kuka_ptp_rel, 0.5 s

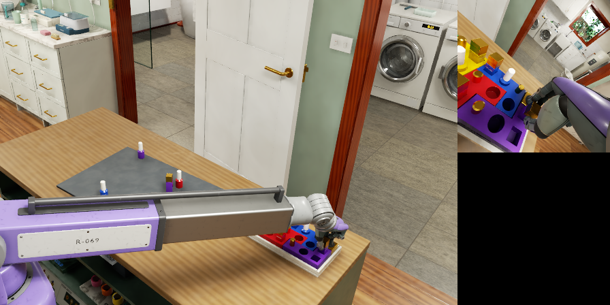R joints 19 82 298 22 -50 -40, 892 -212 71, 2 -2 -100, 98 20 2, 21, tips 14 29 122, 24 65 123, 6 64 123, -8 29 64, -18 31 56. Torso joints 702. Base. Camera 9 -794 982, 55 66 -52, 78 -62 5

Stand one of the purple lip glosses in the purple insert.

GRIP(32.2)
SET_thumb({thumb_x -0.3, thumb_y -6.5, thumb_z 0.3})
SET_index({index_x -0.1, index_y 5.7, index_z 0.1})
SET_middle({middle_x 0.1, middle_y 8.1, middle_z -0.3})
SET_ring({ring_x -0.1, ring_y 0.9, ring_z 6.9})
SET_little({little_x 0.3, little_y -0.1, little_z 7.2})
